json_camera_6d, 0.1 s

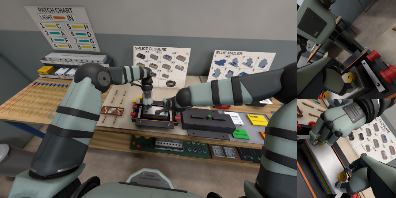R 98 64 591, 0 66 75, -11 -75 66, 18, tips 13 18 104, 12 61 105, 6 37 54, -9 35 48. L -14 55 598, 1 65 76, -11 -75 65, 17, tips 13 -20 105, 13 -61 105, 5 -38 53, -8 -36 47. Base. Head 6 49. Camera 583, 0 -66 -75
{"right": {"position": [0.098, 0.064, 0.591], "rotation": [-0.994, 0.086, -0.072, -0.112, -0.747, 0.655], "gripper": 0.018, "thumb": [0.013, 0.018, 0.104], "index": [0.012, 0.061, 0.105], "middle": [0.006, 0.037, 0.054], "ring": [-0.009, 0.035, 0.048]}, "left": {"position": [-0.014, 0.055, 0.598], "rotation": [-0.994, 0.090, -0.068, -0.113, -0.751, 0.650], "gripper": 0.017, "thumb": [0.013, -0.020, 0.105], "index": [0.013, -0.061, 0.105], "middle": [0.005, -0.038, 0.053], "ring": [-0.008, -0.036, 0.047]}, "base": [0.000, 0.000, 0.000], "head": [0.103, 0.851]}

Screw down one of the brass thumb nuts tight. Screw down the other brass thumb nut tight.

{"right": {"position": [0.099, 0.064, 0.591], "rotation": [-0.846, 0.403, -0.349, -0.533, -0.635, 0.559], "gripper": 0.019, "thumb": [0.012, 0.017, 0.104], "index": [0.012, 0.061, 0.105], "middle": [0.005, 0.037, 0.059], "ring": [-0.009, 0.034, 0.053]}, "left": {"position": [-0.013, 0.055, 0.598], "rotation": [-0.851, 0.400, -0.340, -0.525, -0.643, 0.557], "gripper": 0.019, "thumb": [0.013, -0.017, 0.105], "index": [0.013, -0.061, 0.105], "middle": [0.005, -0.038, 0.058], "ring": [-0.008, -0.035, 0.050]}, "base": [0.000, 0.000, 0.000], "head": [0.103, 0.851]}
